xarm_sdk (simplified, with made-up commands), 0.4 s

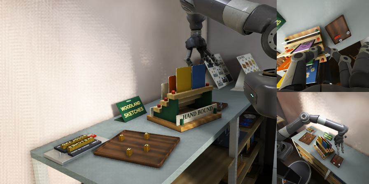R 338 -619 1139, 1 1 -100, -86 -52 -2, 7, tips 0 -16 176, 30 123 159, 0 14 178, -30 124 157. Base. Camera 293 763 1297, 27 -94 -21, -96 -26 -5
arm.set_servo_cartesian([338.1, -619.2, 1138.8, -179.0, 0.2, -58.9])
arm.set_gripper_position(40)
arm.move_thumb(0.0, -16.3, 176.0)
arm.move_index(30.3, 122.6, 158.9)
arm.move_middle(0.0, 14.2, 177.9)
arm.move_ring(-30.3, 124.4, 156.7)
base.move(0.0, 0.0, 0.0)

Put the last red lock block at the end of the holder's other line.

arm.set_servo_cartesian([276.3, -645.3, 1038.2, -179.1, 0.2, -90.9])
arm.set_gripper_position(38)
arm.move_thumb(0.0, -16.4, 176.0)
arm.move_index(30.3, 125.6, 156.2)
arm.move_middle(0.0, 14.0, 178.5)
arm.move_ring(-30.3, 124.5, 156.6)
